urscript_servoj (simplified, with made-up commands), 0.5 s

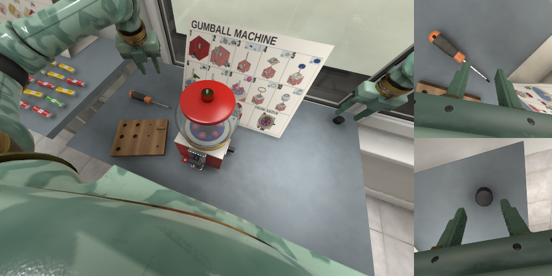R joints 85 31 -59 45 101 -112 -133, 671 -356 56, 1 2 -100, -2 -100 -2, 54. L joints 80 65 -58 111 115 -123 -67, 520 371 149, 18 12 -98, 50 -87 -2, 40. Torso joints 207. Base. Head 21 63. Camera 185 23 479, 42 16 -89, 37 -93 0
right: servoj([1.4870, 0.5369, -1.0266, 0.7861, 1.7643, -1.9563, -2.3180])
right: rq_move(129)
left: servoj([1.3944, 1.1379, -1.0127, 1.9401, 1.9984, -2.1523, -1.1745])
left: rq_move(163)
set_torso([0.207])
set_base([0.000, 0.000, 0.0000])
set_head([0.3748, 1.1029])

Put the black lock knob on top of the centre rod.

right: servoj([1.5084, 0.4897, -1.0244, 0.6708, 1.7221, -1.9218, -2.4178])
set_head([0.3737, 1.1027])
